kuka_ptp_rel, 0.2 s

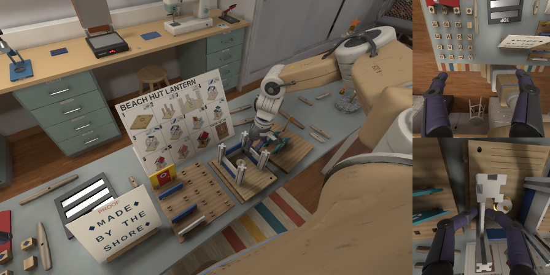R joints 83 63 -121 82 -52 6 26, 337 -484 66, -1 8 -100, 8 99 8, 13, tips 0 -15 146, 0 15 146. L joints 121 31 -102 115 -83 25 -97, 345 222 345, 0 0 -100, 0 -100 0, 126, tips 0 75 146, 0 -74 147. Torso joints 608. Base. Head -38 48. Camera 78 -50 679, 52 -41 -75, -62 -79 0

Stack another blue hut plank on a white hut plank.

R: GRIP(14.9)
